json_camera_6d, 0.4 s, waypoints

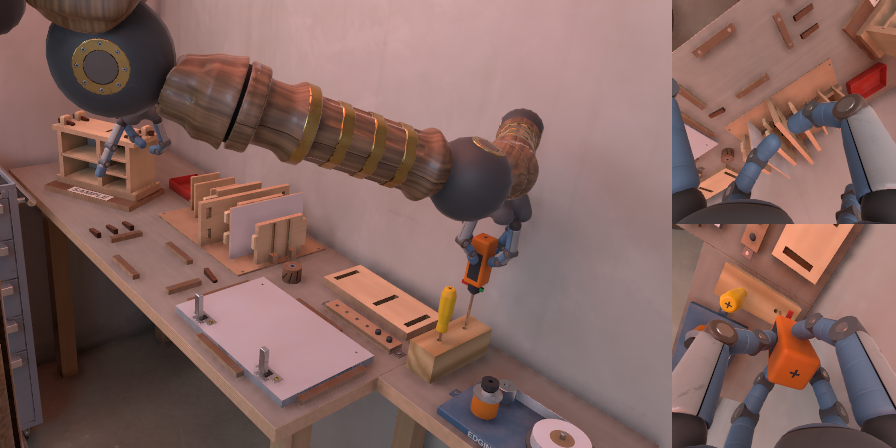R 307 66 1320, -13 85 51, 89 -13 44, 33, tips 0 -24 175, 32 -6 178, 12 29 177, -20 9 174. L -471 -187 1590, -2 74 67, -82 -39 41, 18, tips 0 19 163, 146 0 158, 0 -19 163, -145 0 159. Base. Camera 822, 10 -91 -41
{"right": {"position": [0.307, 0.066, 1.320], "rotation": [-0.439, -0.508, 0.741, 0.889, -0.129, 0.439], "gripper": 0.033, "thumb": [0.000, -0.024, 0.175], "index": [0.032, -0.006, 0.178], "middle": [0.012, 0.029, 0.177], "ring": [-0.020, 0.009, 0.174]}, "left": {"position": [-0.471, -0.187, 1.590], "rotation": [-0.569, 0.543, -0.618, -0.822, -0.391, 0.413], "gripper": 0.018, "thumb": [0.000, 0.019, 0.163], "index": [0.146, 0.000, 0.158], "middle": [0.000, -0.019, 0.163], "ring": [-0.145, 0.000, 0.159]}, "base": [0.000, 0.000, 0.000]}

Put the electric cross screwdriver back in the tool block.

{"right": {"position": [0.307, 0.068, 1.320], "rotation": [-0.439, -0.507, 0.742, 0.889, -0.126, 0.440], "gripper": 0.018, "thumb": [0.000, 0.015, 0.146], "index": [-0.027, -0.001, 0.129], "middle": [0.000, -0.027, 0.131], "ring": [0.028, 0.000, 0.131]}, "left": {"position": [-0.471, -0.187, 1.590], "rotation": [-0.569, 0.543, -0.618, -0.822, -0.391, 0.413], "gripper": 0.018, "thumb": [0.000, 0.019, 0.163], "index": [0.146, 0.000, 0.158], "middle": [0.000, -0.019, 0.163], "ring": [-0.146, 0.000, 0.158]}, "base": [0.000, 0.000, 0.000]}
